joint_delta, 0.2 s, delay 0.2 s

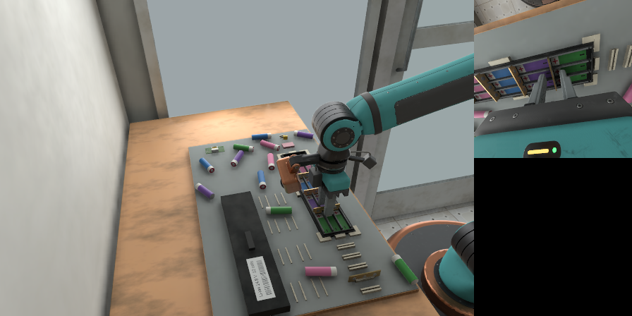R joints 26 -8 116 0 72 -5, 510 -216 37, 0 0 -100, 35 94 0, 27. Camera 993 235 648, -39 -71 -58, -86 51 -6

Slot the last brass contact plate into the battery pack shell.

R477494484500522523500
